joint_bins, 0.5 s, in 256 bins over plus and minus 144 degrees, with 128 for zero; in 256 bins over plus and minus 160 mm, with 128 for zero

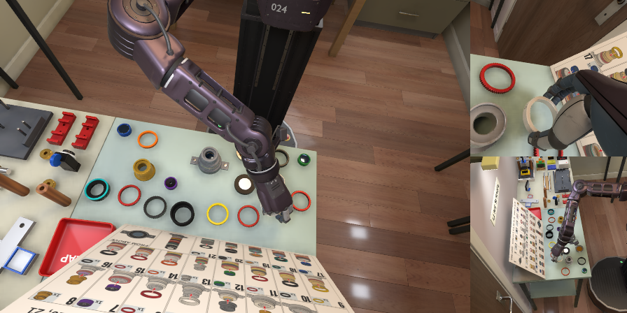R joints 89 23 -116 95 56 -34 48, 523 34 50, 0 0 -100, 71 71 0, 47, tips 13 10 105, 20 70 106, 5 70 105, -8 34 50, -18 33 45. Torso joints 670. Base. Camera 712 -69 621, -46 0 -89, -16 98 8

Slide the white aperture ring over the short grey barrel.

135 148 124 147 127 127 125 103 128 128 128 128 128 128 128 128 128 128 129 126 128 129 127 127 128 128 128
